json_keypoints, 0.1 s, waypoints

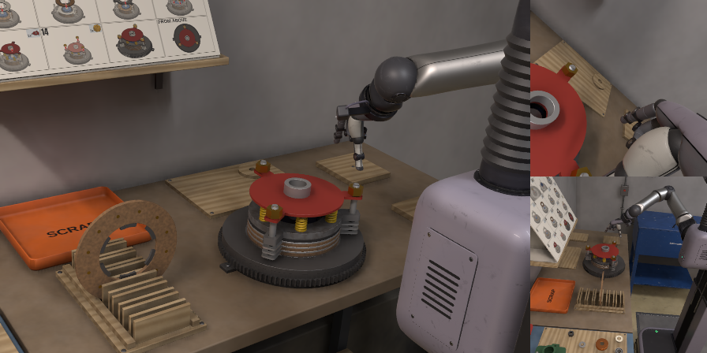R 496 -223 200, 8 -4 -100, 94 -32 9, 61, tips 13 -11 103, 13 89 104, 5 37 63, -8 34 56. Base. Camera -341 631 676, 71 -57 -41, -60 -80 8
{"arm": {"points": [486.3, -217.3, 319.4, 457.6, -209.7, 196.3, 534.1, -235.5, 203.6], "thumb": [12.6, -10.6, 103.2], "index": [13.0, 89.2, 103.8], "middle": [4.9, 36.8, 62.7], "ring": [-8.1, 33.6, 56.0]}, "base": [0.0, 0.0, 0.000]}

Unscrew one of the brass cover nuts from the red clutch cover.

{"arm": {"points": [483.0, -240.1, 312.2, 449.5, -220.2, 191.6, 520.0, -260.9, 192.8], "thumb": [12.5, -10.3, 103.3], "index": [12.8, 89.7, 103.5], "middle": [4.8, 36.4, 62.9], "ring": [-8.0, 33.7, 55.9]}, "base": [0.0, -0.2, 0.001]}
